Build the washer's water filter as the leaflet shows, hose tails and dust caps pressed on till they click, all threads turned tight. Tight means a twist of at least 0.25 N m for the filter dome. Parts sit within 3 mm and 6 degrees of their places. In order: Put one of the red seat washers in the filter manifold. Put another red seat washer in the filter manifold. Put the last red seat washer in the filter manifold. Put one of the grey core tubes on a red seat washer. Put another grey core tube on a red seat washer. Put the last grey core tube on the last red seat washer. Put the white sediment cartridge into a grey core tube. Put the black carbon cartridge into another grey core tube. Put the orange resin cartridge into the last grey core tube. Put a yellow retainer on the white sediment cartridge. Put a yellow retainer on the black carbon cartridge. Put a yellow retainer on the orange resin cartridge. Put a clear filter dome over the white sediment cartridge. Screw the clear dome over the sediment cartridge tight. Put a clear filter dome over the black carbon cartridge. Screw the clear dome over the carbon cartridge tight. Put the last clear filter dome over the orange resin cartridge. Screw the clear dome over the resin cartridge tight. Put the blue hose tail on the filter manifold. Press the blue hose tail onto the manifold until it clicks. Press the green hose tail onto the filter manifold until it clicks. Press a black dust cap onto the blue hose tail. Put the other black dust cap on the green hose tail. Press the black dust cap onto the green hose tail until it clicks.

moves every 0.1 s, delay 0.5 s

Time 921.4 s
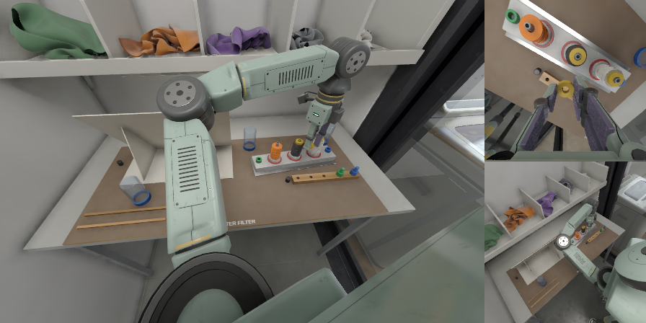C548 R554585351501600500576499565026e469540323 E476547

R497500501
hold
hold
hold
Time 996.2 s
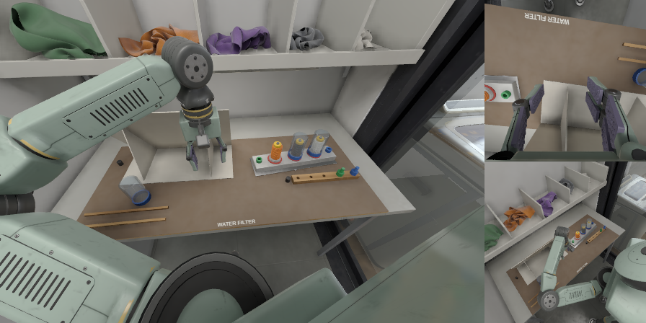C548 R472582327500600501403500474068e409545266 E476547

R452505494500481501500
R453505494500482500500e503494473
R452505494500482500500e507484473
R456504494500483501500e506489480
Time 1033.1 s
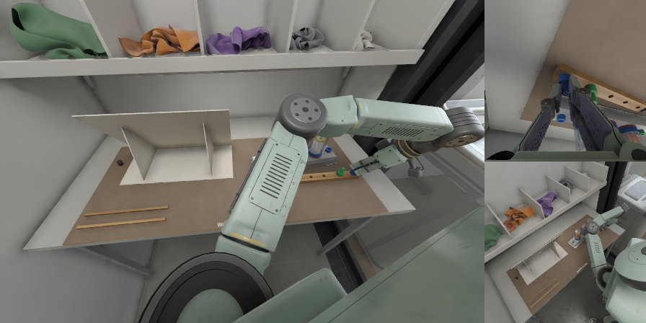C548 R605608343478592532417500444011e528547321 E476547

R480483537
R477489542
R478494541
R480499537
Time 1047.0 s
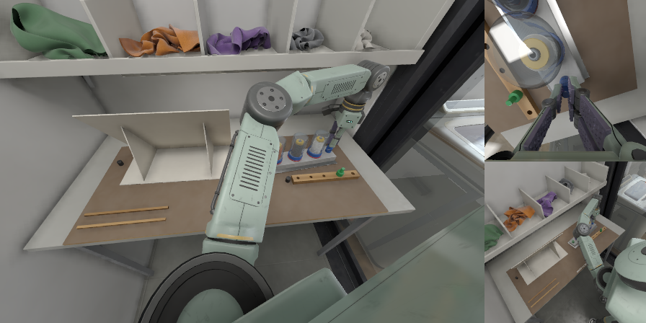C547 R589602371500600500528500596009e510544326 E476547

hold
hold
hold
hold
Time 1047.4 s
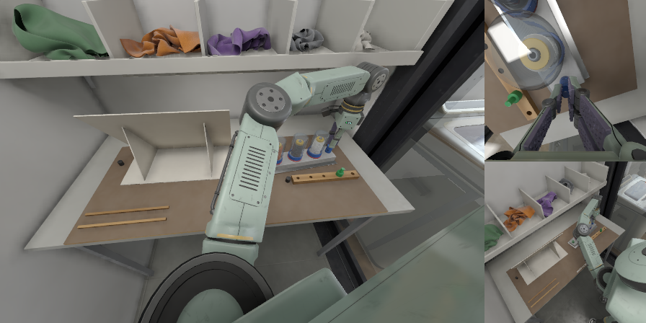C547 R589603371500600501528499596009e510545327 E476547

hold
R501501501
R501500501
hold
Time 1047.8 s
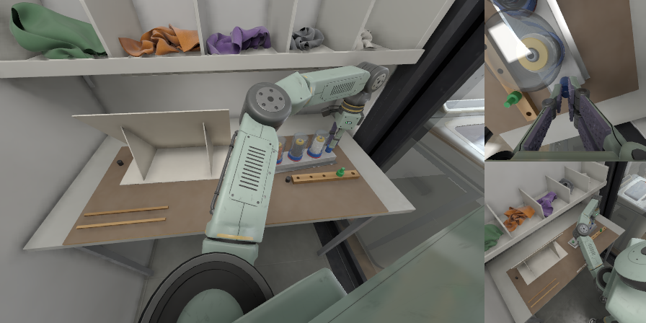C547 R589603371500600500528500596009e510544326 E476547

hold
R501499501500500500513
hold
hold
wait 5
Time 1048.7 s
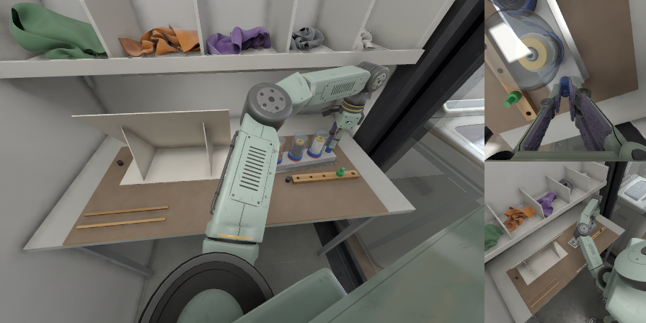C548 R589603371500600500528500596015e510544326 E476547

hold
hold
R499500500
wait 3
R500491500
R500482499500501500500
R500477492500504500500
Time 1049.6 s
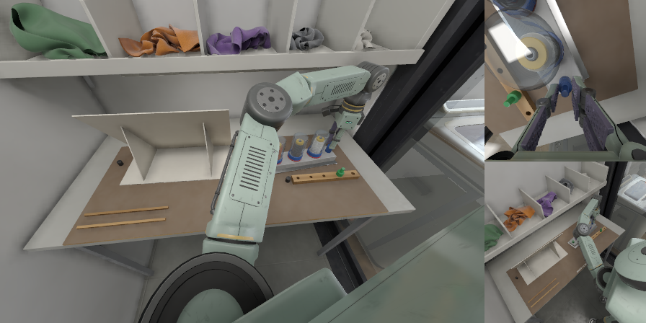C548 R589603371500600500528500596022e510544326 E476547

R501478484500509500500e494492498
R502487475500514500500e489498502
R502498468500517500500e486499502
R502507463500519500500e486503504
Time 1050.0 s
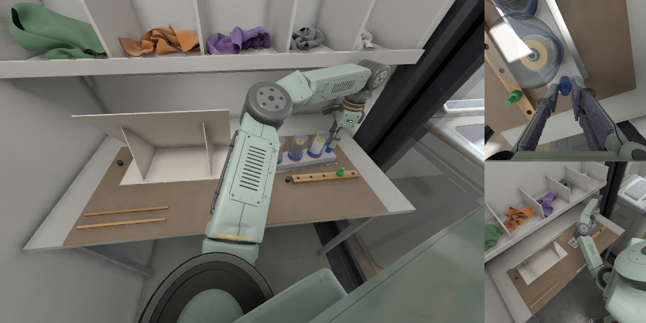C548 R589600371500600500528500596022e510544326 E476547

R501511463499519500500e488511507
R501512466499518500500e490511506
R501512470499515500500e495507504
R501509477499511501500
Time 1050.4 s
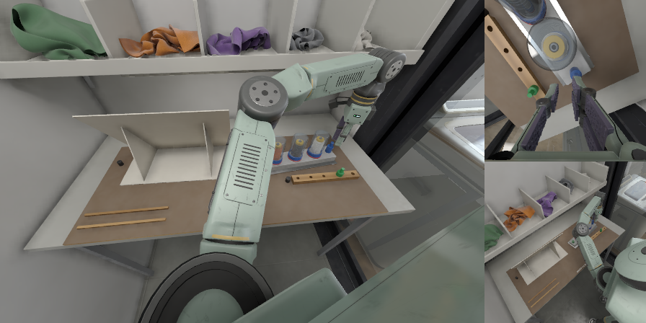C548 R589593363500600501543499590022e508541325 E476547

R500505487499507500500
R500502494
R500501498500501500500
hold
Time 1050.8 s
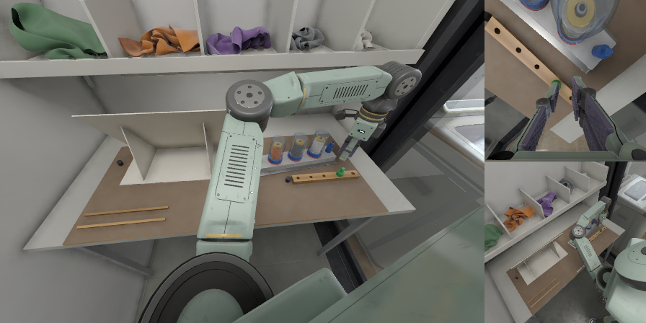C548 R590598347500600501565499576022e502543327 E476547

hold
hold
R500505500
R500511500
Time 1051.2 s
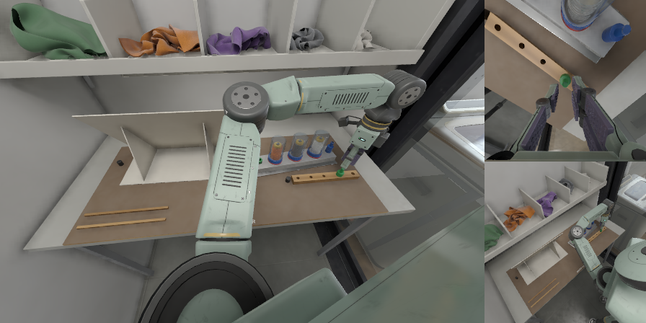C548 R590600342500600500572500570022e501544328 E476547

R500517500
R500520500
R500517500
R500511500500500500478
R500505500
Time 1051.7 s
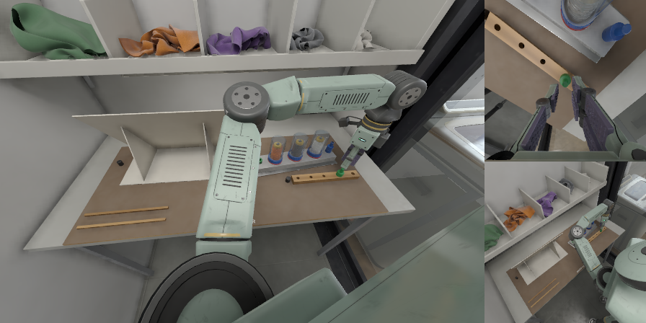C548 R590601342500600500572500569022e501545328 E476547

R500502500
hold
hold
hold
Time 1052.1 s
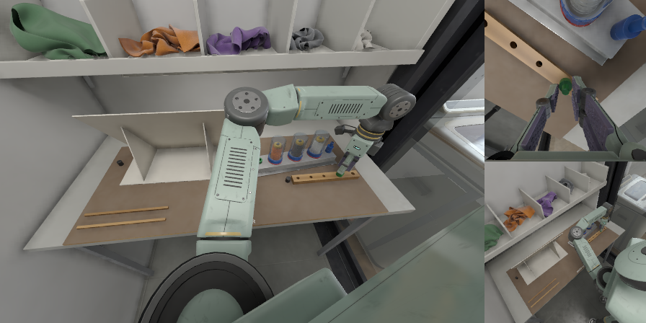C548 R590608342500600500572500569022e500548329 E476547

hold
R500491500
R498482500
R485477499500503500500
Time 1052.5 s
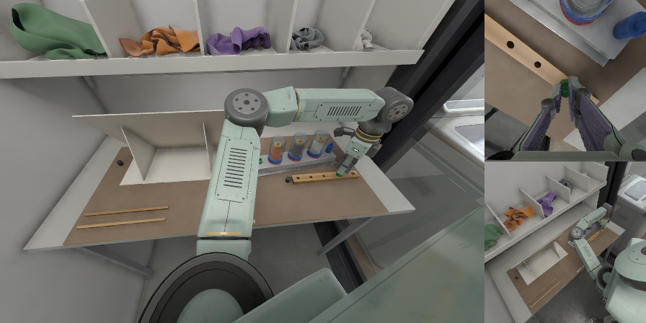C548 R590609342500600500572500569010e500548329 E476547

R469478498500506500500
R456483498499508500500
R448487498499510500500
R445490497499510501500
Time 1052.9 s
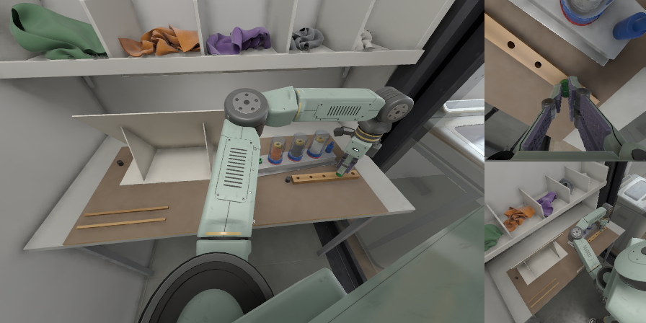C548 R590608342500600500572500569009e500548329 E476547

R444491497500510501500e448499490
R445492497500510501500e449503488
R444492496499510501500e449504485
R444491497499509500500e450504481
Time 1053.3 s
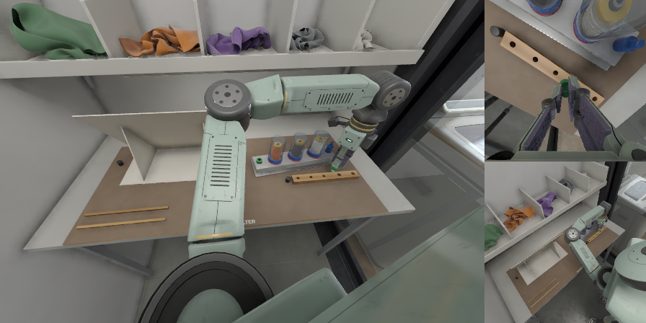C548 R578599341501600500577499564009e489543328 E476547

R444492499500509500500e451506478
R445496505500510501500e456511479
R447500512499511501500
R457506522499511501500
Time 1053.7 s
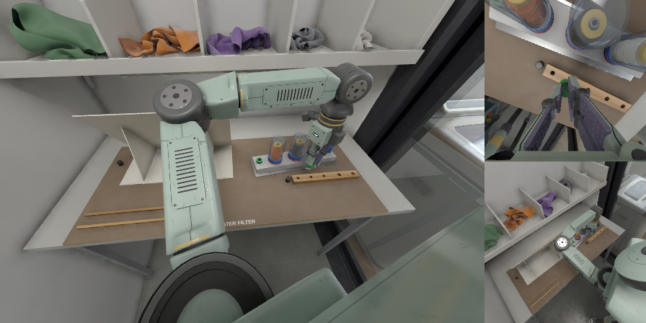C548 R555595340501600501586499552009e466542323 E476547

R469511528499510501500
R482512525500507501500
R492510517500504501500
R498505508501502501500
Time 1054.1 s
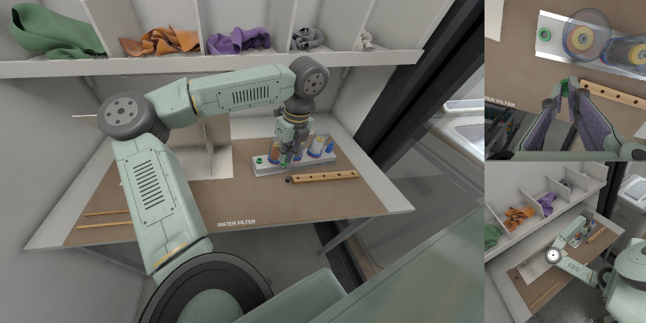C548 R531592340501600501592499539009e444545315 E476547

hold
hold
hold
R498502506
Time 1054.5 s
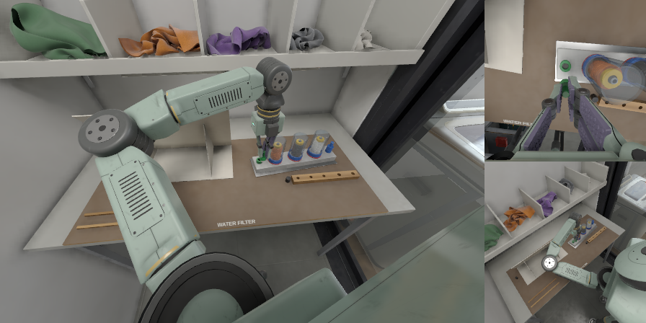C548 R516595350500600499597500526009e437551311 E476547

R497505511
R498508509
R499510504
R500509501
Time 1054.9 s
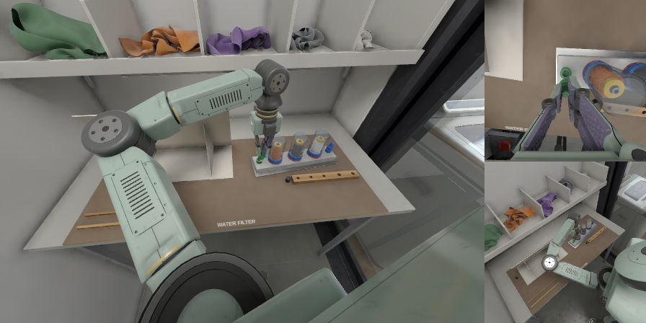C548 R516597352499600500597500524009e437552312 E476547

R500509500500500499500
R499510500
R500512500
R500514500
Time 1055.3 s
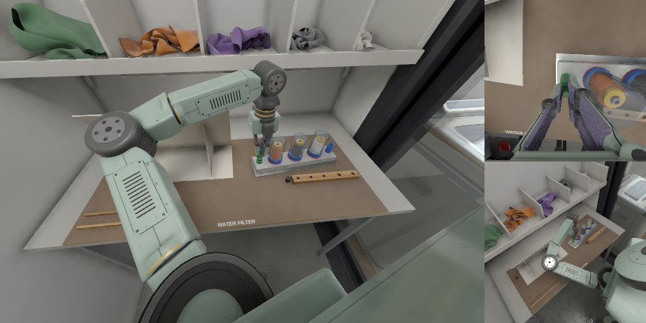C548 R515599355500600500597500524009e437553312 E476547

R500516500
hold
hold
R499509500
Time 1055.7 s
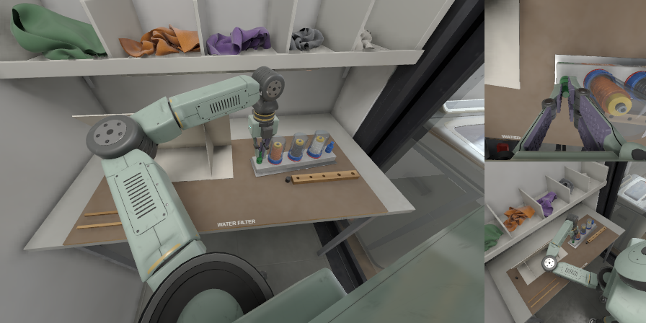C547 R515602356501600500597499524009e437555313 E476547

R500505500
R500502500
R500499500
R500498500
